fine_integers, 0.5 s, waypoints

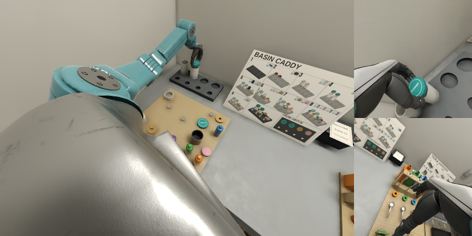R 461 -371 201, 1 0 -100, 100 0 1, 96, tips 15 -12 123, 21 106 124, 4 106 125. L 597 573 130, 0 -1 -100, -95 -32 0, 53, tips 15 -12 124, 21 -81 125, 4 -80 125. Base. Camera 107 59 538, 32 47 -82, 83 -56 0
46136,-37091,20127,22131,22157,54,9600,1503,-1201,12308,2121,10562,12426,404,10632,12533,59697,57334,12981,25496,-18254,10,5301,1482,-1241,12405,2147,-8090,12488,389,-7995,12509,0,0,0

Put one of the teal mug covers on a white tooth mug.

46113,-37074,20166,22134,22162,62,9600,1500,-1198,12309,2123,10560,12426,403,10630,12534,59949,57187,12491,25663,-18117,17,3839,1493,-1680,12453,2142,-7858,12470,394,-7776,12465,-2,2,-1
